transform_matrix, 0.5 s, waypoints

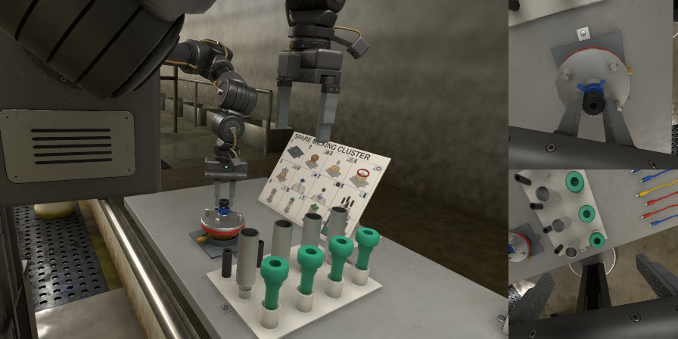R 372 -102 380, 0 0 -100, 0 -100 0, 110. L 377 227 115, 0 1 -100, -95 32 0, 27. Base. Camera 63 -543 460, 44 85 -29, 89 -44 7
right matrix: 1.000 0.000 -0.001 0.372 0.000 -1.000 0.000 -0.102 -0.001 0.000 -1.000 0.380; gripper: 0.110
left matrix: -0.322 -0.947 0.003 0.377 -0.947 0.322 0.006 0.227 -0.007 -0.001 -1.000 0.115; gripper: 0.027
base: 0.000 0.000 0.000

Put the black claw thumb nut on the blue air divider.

right matrix: 1.000 0.000 -0.002 0.373 0.000 -1.000 0.000 -0.103 -0.002 0.000 -1.000 0.380
left matrix: -0.970 -0.242 0.004 0.377 -0.242 0.970 0.002 0.227 -0.004 0.001 -1.000 0.114; gripper: 0.021
